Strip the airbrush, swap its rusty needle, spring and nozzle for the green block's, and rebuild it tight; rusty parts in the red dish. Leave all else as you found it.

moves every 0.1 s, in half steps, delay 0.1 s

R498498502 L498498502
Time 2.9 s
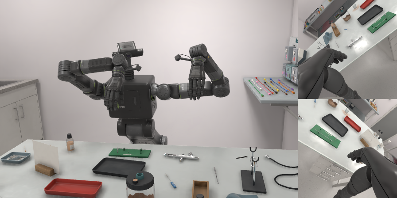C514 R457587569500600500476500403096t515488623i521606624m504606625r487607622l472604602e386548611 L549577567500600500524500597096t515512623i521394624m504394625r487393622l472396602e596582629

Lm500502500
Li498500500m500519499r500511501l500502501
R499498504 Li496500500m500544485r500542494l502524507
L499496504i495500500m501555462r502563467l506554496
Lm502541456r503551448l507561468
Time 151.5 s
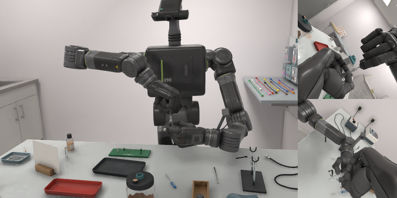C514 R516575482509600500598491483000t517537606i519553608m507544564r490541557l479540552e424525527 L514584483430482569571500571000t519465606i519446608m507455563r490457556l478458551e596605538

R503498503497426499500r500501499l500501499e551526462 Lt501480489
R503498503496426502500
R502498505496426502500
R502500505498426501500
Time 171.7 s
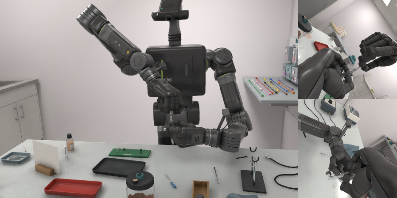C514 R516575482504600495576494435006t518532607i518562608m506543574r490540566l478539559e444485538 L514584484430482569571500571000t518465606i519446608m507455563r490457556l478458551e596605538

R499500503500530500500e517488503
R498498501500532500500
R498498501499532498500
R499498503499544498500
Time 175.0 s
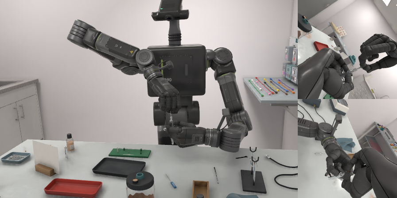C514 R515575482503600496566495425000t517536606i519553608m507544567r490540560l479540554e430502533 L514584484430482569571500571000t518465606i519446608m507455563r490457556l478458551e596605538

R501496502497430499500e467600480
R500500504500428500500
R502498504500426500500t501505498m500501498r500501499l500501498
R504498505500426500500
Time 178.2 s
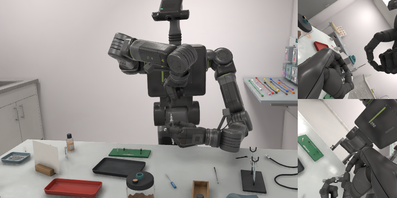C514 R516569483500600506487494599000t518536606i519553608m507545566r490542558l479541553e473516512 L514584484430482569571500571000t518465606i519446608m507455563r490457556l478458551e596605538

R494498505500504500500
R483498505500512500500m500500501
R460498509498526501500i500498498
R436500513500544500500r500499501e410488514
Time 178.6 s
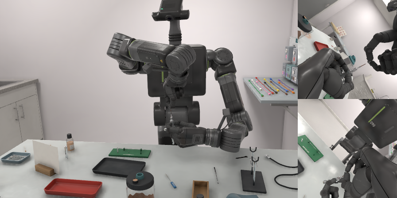C514 R515569484500600506490494599000t518536606i520552608m507544568r490542560l478541555e471516512 L514584484430482569571500571000t518465606i519446608m507455563r490457556l478458551e596605538

R416504518500558500500l501499501e384486525
R406510520500564500500i500498499m500500501
R404516521500568500500e363514546
R404522521500568500500e367526555
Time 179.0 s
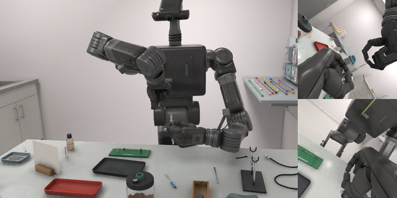C514 R499571486501600505527494596000t518536606i519552608m507544568r490541561l479540555e449513517 L514584483430482569571500571000t518465606i519446608m507455563r490457556l478458551e596605538

R403528519500568500500e370538567
R406534520500568500500
R406540520500570500500
R406548520500568500500
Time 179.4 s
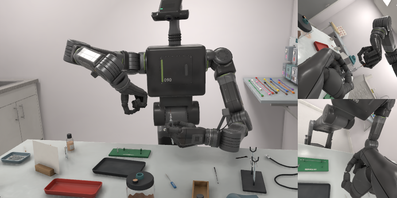C514 R479577490504600504569494572000t518536606i519552608m507544569r490541561l479540556e422520531 L514584484430482569571500571000t518465606i519446608m507455563r490457556l478458551e596605538

R406554520500568500500e419530593
R406562520500568500500e426542599
R408568519500568500500
R408576519500566500500
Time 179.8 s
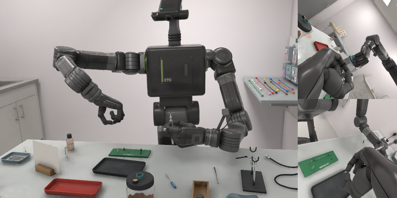C514 R459589494506600502595494529000t518536606i519552608m507544569r490541561l479540556e404527550 L514584484430482569571500571000t518465606i519446608m507455563r490457556l478458551e596605538

R410584518500566500500
R412588519500564500500
R427586517498554501500
R445578514499540503500
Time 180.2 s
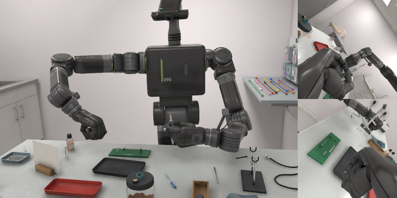C514 R440606497507600500598493482000t518536606i519552608m507544569r490541561l479540556e395536569 L514584484430482569571500571000t518465606i519446608m507455563r490457556l478458551e596605538

R471564509499524503500
R488556503
R498544501
R503532501500500500500
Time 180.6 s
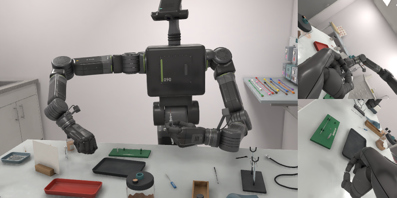C514 R432621499505600498593494463000t518536606i519552608m507544569r490541561l479540556e394540573 L514584484430482569571500571000t518465606i519446608m507455563r490457556l478458551e596605538

R503522501
R503512501
R503506501
hold
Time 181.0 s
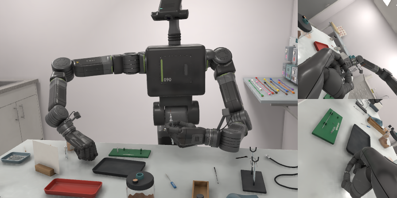C514 R432627499506600498593494463000t518536606i519552608m507544569r490541561l479540556e394542571 L514584484430482569571500571000t518465606i519446608m507455563r490457556l478458551e596605538

R501500502
hold
hold
hold
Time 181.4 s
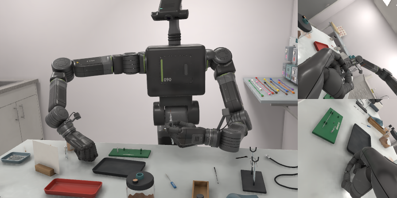C514 R432628499506600498593494463000t518536606i519553608m507544569r490541561l479540556e394542571 L514584484430482569571500571000t518465606i519446608m507455563r490457556l478458551e596604538

hold
R503498501
R504498500
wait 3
Rt500501500i500499500
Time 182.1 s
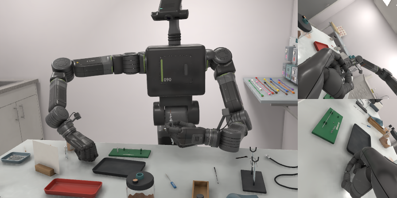C514 R432628499505600498593494463000t518536606i519553608m507544569r490541561l479540556e395542571 L514584484430482569571500571000t518465606i519446608m507455563r490457556l478458551e595605538

Rt500501500i500499500
Rt500499500i500501500
Rt500498500i500502500
Rt500497500i500503499
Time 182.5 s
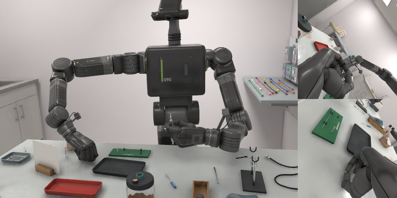C514 R432628499506600498593494463000t517536606i519553608m507544569r490541561l479540556e395542571 L514584484430482569571500571000t518465606i519446608m507455563r490457556l478458551e595605538

Rt500496500i499503500
Rt500492501i499510500m500500502r500500502l500500502
Rt500495501i499509500
Rt500498500r500499503
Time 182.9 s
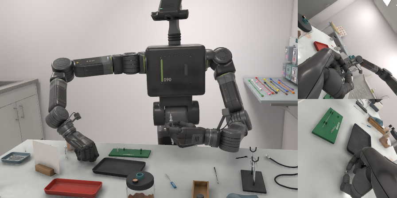C514 R432628499506600498593494463008t517529606i518560608m507544570r490541562l479540557e395542571 L514584484430482569571500571000t518465606i519446608m507455563r490457556l478458551e595605538

Rm499500503r500500502l500500502
Rm499500503r500500502
Rr500500502
R503494501
R501486502m500500501
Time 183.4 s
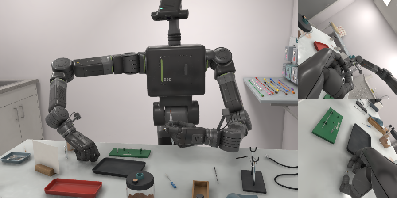C514 R432628499506600498593494463010t517529606i518565608m506543573r490540565l478539559e395542571 L514584484430482569571500571000t518465606i519446608m507455563r490457556l478458551e596605538

R507470501
R517452499
R533430496500502500500
R553412492500504500500
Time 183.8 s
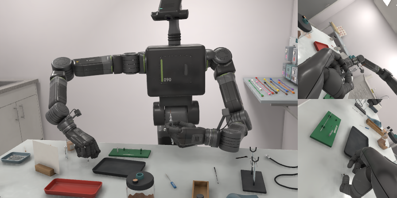C514 R433622498506600498593494463010t517529606i518565608m506543574r490540566l478539559e394541572 L514584484430482569571500571000t518465606i519446608m507455563r490457556l478458551e596605538

R569402489500504500500
R581398486500504500500
R585402484500504500500
R587408483500506500500e510466469
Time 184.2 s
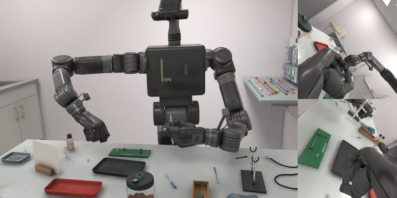C514 R446604496505600498591494460010t517529606i518565608m506543574r490540566l478539559e394537573 L514584484430482569571500571000t518465606i519446608m507455563r490457556l478458551e596604538

R585418484500506500500
R586424486500506500500
R586430486
R586438486502504499500
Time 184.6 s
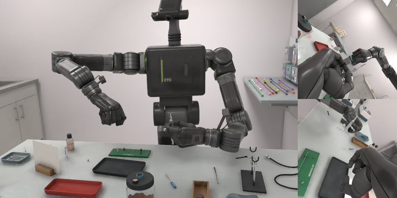C514 R464586492505600497590495456010t517529606i518565608m506543574r490540566l478539559e397530565 L514584484430482569571500571000t518465606i519446608m507455563r490457556l478458551e596605538

R585444484500506500500
R588450485500506500500e537454444
R586456486499506498500e537452451
R586462486
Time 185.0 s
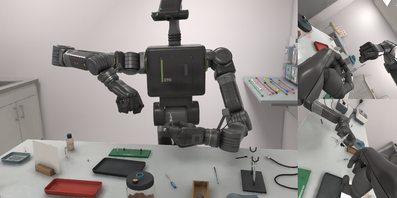C514 R481575488505600498588495453010t517529606i518565608m506543574r490540566l478539559e403522554 L514584484430482569571500571000t518465606i519446608m507455563r490457556l478458551e595605538

R586470486500504500500
R586476486500506500500
R586480486500506500500e557458451
R583486485500506500500
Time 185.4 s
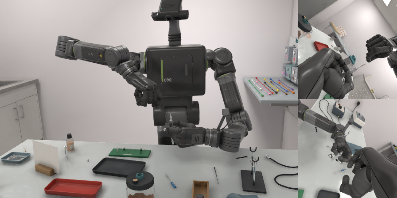C514 R498569485505600498587495450010t517529606i518565608m506543574r490540566l478539559e413514543 L514584484430482569571500571000t518465606i519446608m507455563r490457556l478458551e596605538

R571494488
R558502492497504499500
R538506496
R519508498
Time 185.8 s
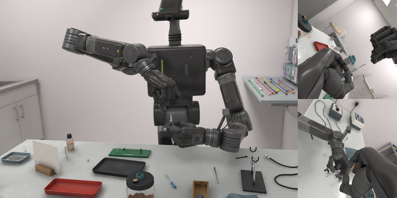C514 R513568482504600498585495447010t517529606i518565608m506543574r490540566l478539559e424508534 L514584483430482569571500571000t518465606i519446608m507455563r490457556l478458551e596605538

R504506500
R501502502
R501498502500500500500
hold
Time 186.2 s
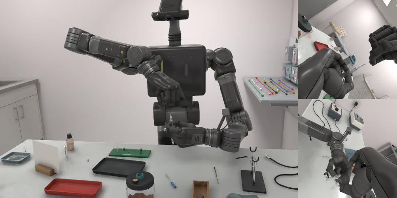C514 R516569482505600497585495447010t517529606i518565608m506543574r490540566l478539559e426508533 L514584484430482569571500571000t518465606i519446608m507455563r490457556l478458551e596605538

hold
R502500504500514500500t500501500i500499500
R500502504500530500500t500502500i500498500m500500498r500500498l501500499e514462511
R500504504500546500500t500501500i500499500m501500500r500501500l501500501
R500506504500558500500t500502499i500498499m500500499r500500499l500500499e527458506
